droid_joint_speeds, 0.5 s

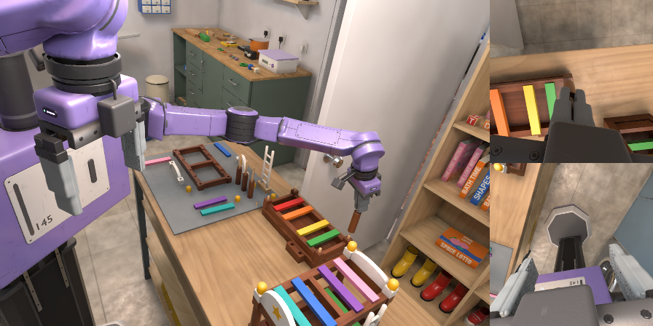R joints 153 31 74 97 98 130 -162, 348 -89 544, 0 0 -100, 0 -100 0, 94. L joints 83 44 105 41 40 97 -173, 671 514 208, 20 17 -97, 65 -76 0, 7. Torso joints 805. Base. Camera 624 -317 793, -32 78 -54, 90 43 10

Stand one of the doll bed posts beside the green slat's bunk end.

[0.00, 0.00, 0.00, 0.00, 0.00, -0.01, 0.00, 0.00, 0.04, -0.04, -0.22, -0.12, 0.25, -0.13, 0.01, 1.00, 0.001, 0.000, 0.000, 0.000]
